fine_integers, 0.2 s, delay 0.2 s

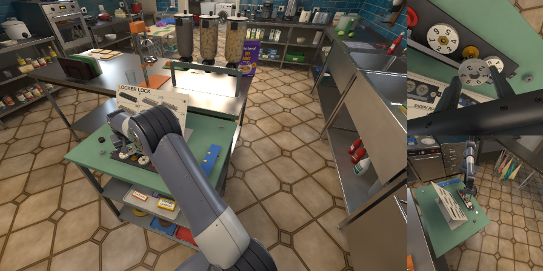R 698 193 84, 30 4 -95, -14 99 0, 50. Base. Camera 18 119 693, 67 -31 -67, -42 -91 0
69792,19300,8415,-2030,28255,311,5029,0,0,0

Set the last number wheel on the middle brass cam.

69658,19183,7681,-2032,28253,309,4041,-3,9,2
